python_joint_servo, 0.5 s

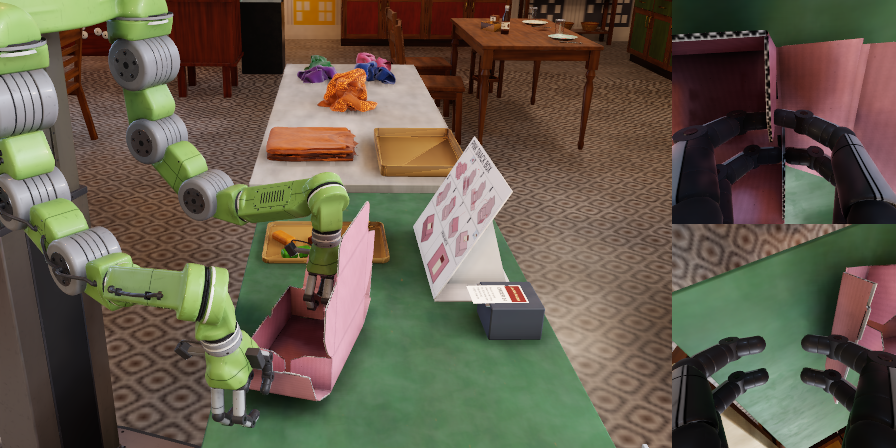R joints 21 4 48 53 152 132 23, 550 -287 73, 11 32 -94, -6 95 31, 31, tips 18 -24 131, 18 24 131, -18 24 130, -18 -24 131. L joints -10 6 32 69 129 136 48, 528 123 34, 1 0 -100, 1 100 0, 0, tips 19 -5 134, 18 -18 129, -18 -8 126, -18 8 126. Torso joints 702. Base. Camera 999 -1158 797, -31 87 -39, 94 34 1
right.servo_j([0.365, 0.076, 0.835, 0.926, 2.648, 2.312, 0.407])
right.gripper.move(0.031)
right.move_thumb(0.018, -0.024, 0.131)
right.move_index(0.018, 0.024, 0.131)
right.move_middle(-0.018, 0.024, 0.130)
right.move_ring(-0.018, -0.024, 0.131)
left.servo_j([-0.166, 0.099, 0.560, 1.212, 2.246, 2.371, 0.837])
left.gripper.move(0.000)
left.move_thumb(0.019, -0.005, 0.134)
left.move_index(0.018, -0.018, 0.129)
left.move_middle(-0.018, -0.008, 0.126)
left.move_ring(-0.018, 0.008, 0.126)
torso.move(0.702)
base.move(0.000, 0.000, 0.000)

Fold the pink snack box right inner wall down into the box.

right.servo_j([0.368, 0.072, 0.810, 0.939, 2.672, 2.273, 0.431])
right.move_middle(-0.018, 0.024, 0.131)
left.servo_j([-0.168, 0.103, 0.555, 1.208, 2.249, 2.366, 0.841])
left.move_thumb(0.019, -0.021, 0.118)
left.move_index(0.018, 0.002, 0.119)
left.move_middle(-0.018, 0.003, 0.119)
left.move_ring(-0.018, -0.003, 0.119)
